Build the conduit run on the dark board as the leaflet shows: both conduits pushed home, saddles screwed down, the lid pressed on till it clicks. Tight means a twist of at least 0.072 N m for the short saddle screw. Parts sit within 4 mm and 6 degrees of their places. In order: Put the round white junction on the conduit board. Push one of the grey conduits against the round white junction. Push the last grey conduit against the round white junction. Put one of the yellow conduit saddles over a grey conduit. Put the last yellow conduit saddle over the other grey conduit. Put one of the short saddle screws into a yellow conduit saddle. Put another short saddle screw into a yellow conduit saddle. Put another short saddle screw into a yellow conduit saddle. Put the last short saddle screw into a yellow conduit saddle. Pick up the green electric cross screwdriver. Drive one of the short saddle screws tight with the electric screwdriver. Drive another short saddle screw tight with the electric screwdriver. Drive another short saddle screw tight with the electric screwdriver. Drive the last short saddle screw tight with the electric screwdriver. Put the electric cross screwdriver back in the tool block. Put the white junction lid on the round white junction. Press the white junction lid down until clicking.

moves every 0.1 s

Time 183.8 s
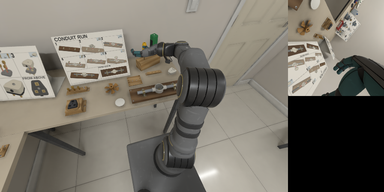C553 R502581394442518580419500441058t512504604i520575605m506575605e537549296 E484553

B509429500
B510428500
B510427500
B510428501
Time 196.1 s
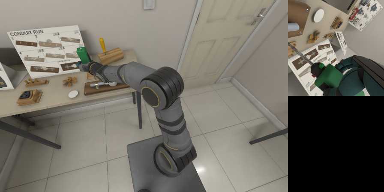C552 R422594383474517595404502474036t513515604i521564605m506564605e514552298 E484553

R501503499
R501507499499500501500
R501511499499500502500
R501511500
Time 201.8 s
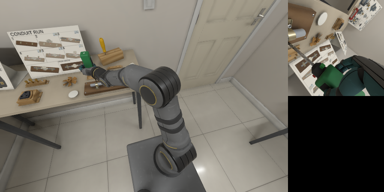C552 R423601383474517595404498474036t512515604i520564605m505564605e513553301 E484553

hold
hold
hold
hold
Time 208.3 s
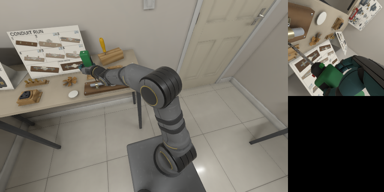C552 R423599383474517595403499474036t513515604i520564605m506564605e513553300 E484553

R501504500
R501502500t500524493m500489496
R501501500
hold
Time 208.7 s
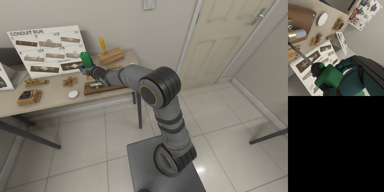C552 R423601383474517595403499474036t513515604i520564605m506563605e513553300 E484553

hold
R501501500
R501502500
R501503500
R501503501
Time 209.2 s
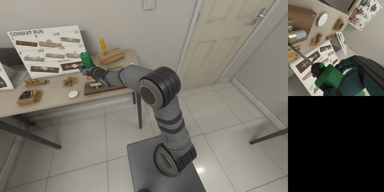C552 R423601383474517595404499474036t513515604i520564605m506563605e513553300 E484553

hold
hold
hold
R501503501
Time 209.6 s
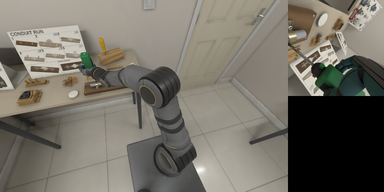C552 R423601383474517595404499474036t512515604i520564605m506564605e512553301 E484553

hold
hold
hold
hold
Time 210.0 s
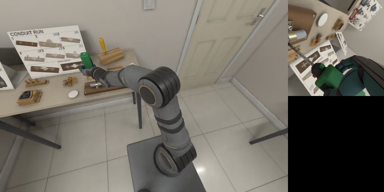C552 R423601383474517595404498474036t512515604i520563605m506563605e512553301 E484553

hold
hold
R502503501499500499500
hold
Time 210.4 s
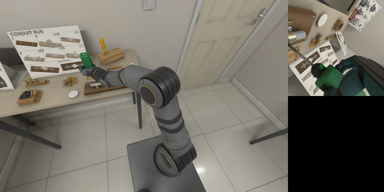C552 R423601382473517595404498473036t511514604i520563605m506563604e513553301 E484553

hold
hold
hold
Rt504525493i499488498m499490498
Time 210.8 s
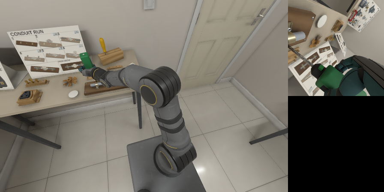C552 R422602382472517594404498472036t510514604i520562604m506563603e513553301 E484553

hold
hold
hold
R503501504
R503500504500502500500
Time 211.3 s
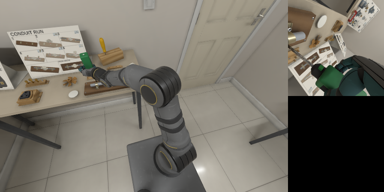C552 R422602382471517594404499471036t511514604i520562604m505563603e513553301 E484553

R504500504500496500500
R505500505500490500500
R505500505500484500500
R505500505500483500500t504526493
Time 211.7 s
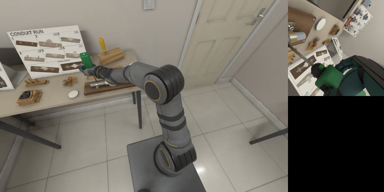C552 R423601383459517590409498459036t512514604i520563605m505564604e516554304 E484553

R504500504500487499500
R503500503500492499500
R502499501
R501497501
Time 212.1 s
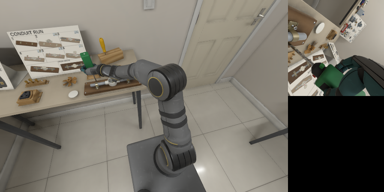C552 R423601383451517586413499451036t512515604i520564605m505564604e518555307 E484553

R501495501
R501493501
R501493500
hold
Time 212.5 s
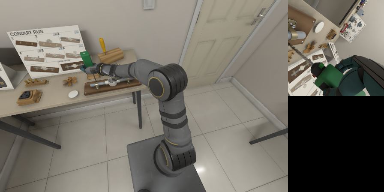C552 R423600383451518586413499451036t513515604i520564605m506564604e519555306 E484553

hold
hold
R501491500
R501484499500501500500
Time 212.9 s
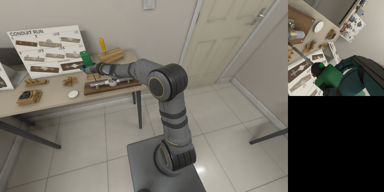C552 R423599383451518586413499451036t514515604i520564605m506564604e519555306 E484553

R501481492500506500500
R501485483500511500500
R502491475500515500500t500525494
R503497473501517499500
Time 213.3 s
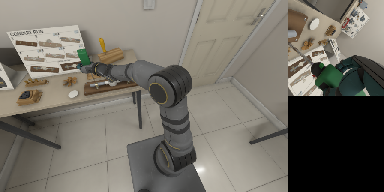C552 R424594378462517591408499461036t513515604i520564605m506564604e519551300 E484553

R503506477500515499500
R503512484500511499500
R503512492500506499500
hold
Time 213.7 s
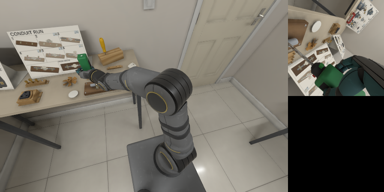C552 R425597373473518595404500472036t513515605i520564605m506564604e517549293 E484553

hold
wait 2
R502500498
R503502497
R504503497
